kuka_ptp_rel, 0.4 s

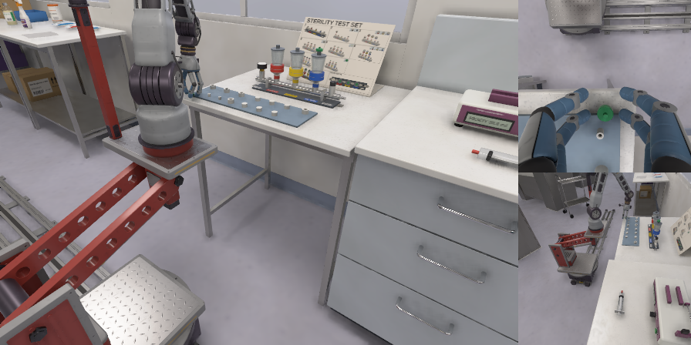R joints -33 17 131 7 40 -63, 594 216 885, -15 0 -99, -1 100 0, 44, tips 18 -30 146, 18 30 146, -18 29 146, -18 -30 146. Torso joints 354. Base. Camera -240 -769 1316, 67 50 -55, 60 -80 0

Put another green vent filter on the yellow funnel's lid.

PTP_REL {A1 -0.34, A2 -0.13, A3 0.05, A4 0.06, A5 0.05, A6 0.30}
GRIP(44.8)
